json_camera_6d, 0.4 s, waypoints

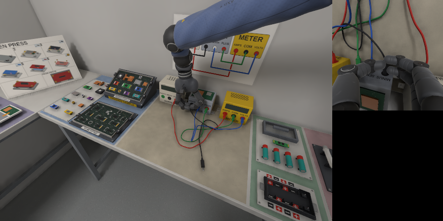R 120 -14 764, 20 77 60, -90 -10 42, 0, tips 0 -16 160, 15 1 159, -15 8 162. Camera 528, 0 -76 -65
{"arm": {"position": [0.120, -0.014, 0.764], "rotation": [-0.385, 0.625, -0.679, -0.902, -0.099, 0.421], "gripper": 0.000, "thumb": [0.000, -0.016, 0.160], "index": [0.015, 0.001, 0.159], "middle": [-0.015, 0.008, 0.162]}}

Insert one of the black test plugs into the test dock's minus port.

{"arm": {"position": [0.123, -0.014, 0.764], "rotation": [-0.385, 0.624, -0.680, -0.902, -0.098, 0.420], "gripper": 0.027, "thumb": [0.000, -0.025, 0.159], "index": [0.015, 0.024, 0.160], "middle": [-0.015, 0.024, 0.160]}}
